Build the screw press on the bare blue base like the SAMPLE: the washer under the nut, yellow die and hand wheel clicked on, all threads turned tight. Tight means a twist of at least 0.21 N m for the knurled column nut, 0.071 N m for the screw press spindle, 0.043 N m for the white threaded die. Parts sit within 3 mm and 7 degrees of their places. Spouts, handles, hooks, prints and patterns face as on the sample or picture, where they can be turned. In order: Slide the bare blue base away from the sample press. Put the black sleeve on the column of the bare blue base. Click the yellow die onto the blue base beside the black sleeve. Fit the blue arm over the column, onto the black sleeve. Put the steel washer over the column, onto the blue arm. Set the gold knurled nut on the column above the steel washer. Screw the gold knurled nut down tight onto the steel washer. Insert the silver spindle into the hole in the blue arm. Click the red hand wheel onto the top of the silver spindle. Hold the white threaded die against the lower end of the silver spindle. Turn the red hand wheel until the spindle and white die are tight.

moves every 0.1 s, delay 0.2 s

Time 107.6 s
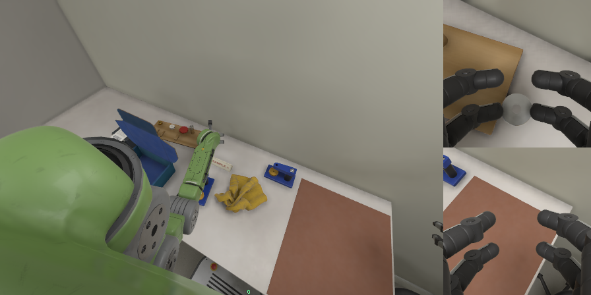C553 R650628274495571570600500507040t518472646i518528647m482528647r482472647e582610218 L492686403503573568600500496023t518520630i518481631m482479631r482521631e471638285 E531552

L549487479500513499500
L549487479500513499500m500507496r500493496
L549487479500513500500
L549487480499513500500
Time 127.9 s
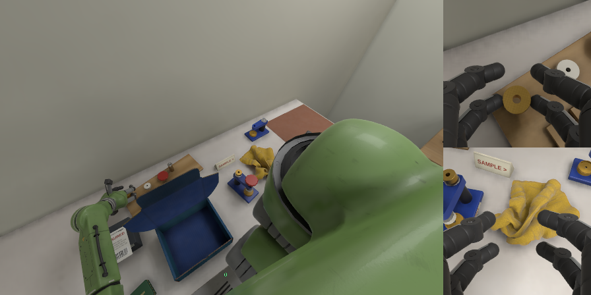C551 R571654360441571538554500584040t518472646i518528647m482528647r482472647e551618285 L394683333490571569599500514024t518520647i518480646m482479647r482522647e443637224 E460550

L512450484m500504498
L512450484m500505498r500495498
R500499499 L511451484
L511451484
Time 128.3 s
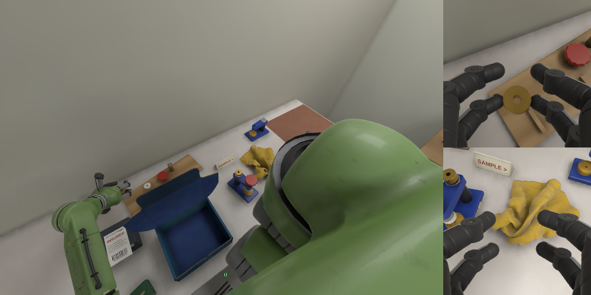C551 R571654361441571538554500584040t518472646i518528647m482528647r482472647e551618286 L399662327490571570599500514024t518520647i518480646m482479647r482522647e446634220 E460550

L512450484
L512450484r500495498
L512450484r500494498
L511451484m500505499
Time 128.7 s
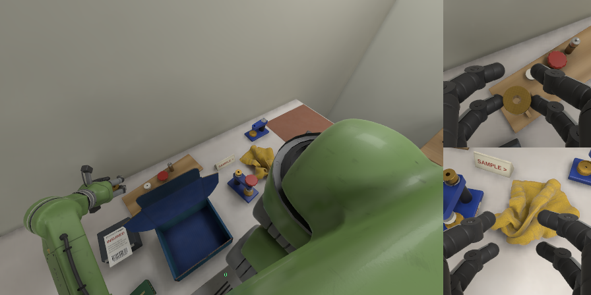C551 R571654361441571538554500584040t518472646i518528647m482528647r482472647e551618286 L404641320489571570599500515024t518520647i518480646m482479647r482521647e448628217 E460550

L510455485
L509461487
L507471490m500506498
L504481493
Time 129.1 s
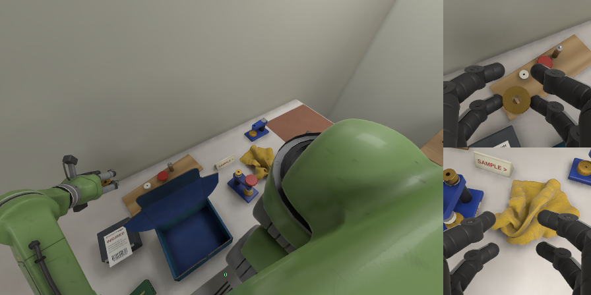C551 R571654361441571538554500584040t518472646i518528647m482528647r482472647e551618286 L409623315489571570599500515024t518520647i518480646m482479647r482521646e448622217 E460550

L502490496r500494499
Lm500506498
Lr500493499
Lm500507498r500493498
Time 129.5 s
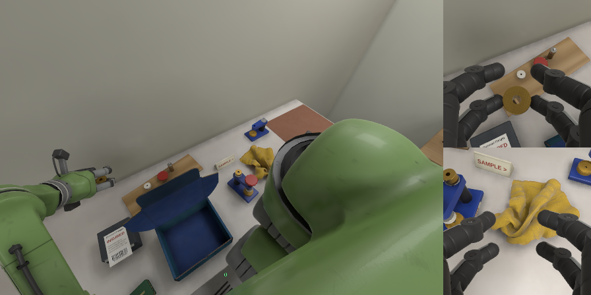C551 R571654361441571538554500584040t518472646i518528647m482528647r482472647e551618286 L410617313490571569599500514024t518520647i518480646m482479647r482521647e448619217 E460550

hold
B500499500
Lr500493498 B500498500
B500496499
B500494499
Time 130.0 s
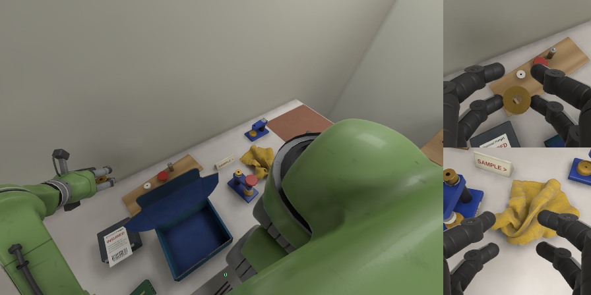C551 R571654361441571538554500584040t518472646i518528647m482528647r482472647e551618286 L410617313490571569599500514024t518520647i518480646m482479647r482521647e448619217 E460550

Lr500492498 B500493499
B500492499
Lr500492497 B501491498
Lm500508498 B501490498
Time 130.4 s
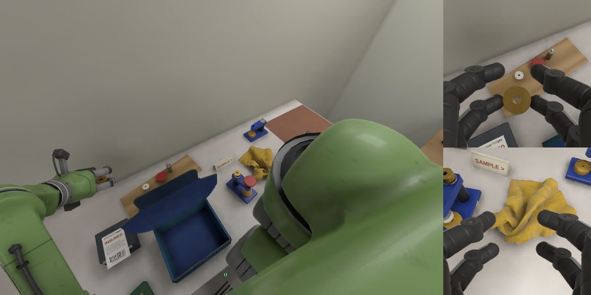C551 R571654361441571538554500584040t518472646i518528647m482528647r482472647e551618286 L410617313490571569599500514024t518520647i518480646m482479647r482521647e448619217 E460550

B500490498
B500490498
Lm500508498 B500490498
B500490498
